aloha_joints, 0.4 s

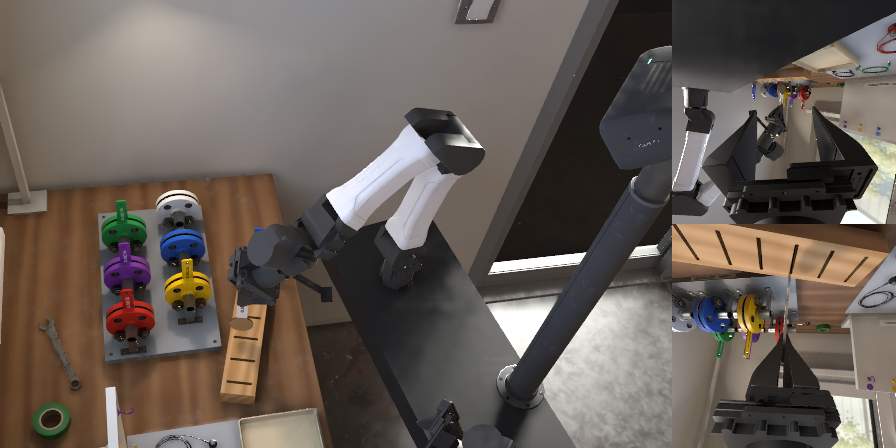R joints 4 -12 142 10 109 22, 375 -317 154, 62 -28 -73, 41 91 0, 2. L joints 54 -23 168 -29 80 7, 210 35 151, 38 -82 -43, 85 49 -18, 75. Camera 686 418 1384, -34 -53 -77, -91 40 13
[0.942, -0.406, 2.935, -0.501, 1.394, 0.116, 1.00, 0.073, -0.204, 2.478, 0.179, 1.904, 0.380, 0.03]

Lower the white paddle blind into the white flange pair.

[0.942, -0.406, 2.935, -0.501, 1.394, 0.116, 1.00, -0.248, -0.234, 2.322, 0.312, 1.644, 0.073, 0.00]
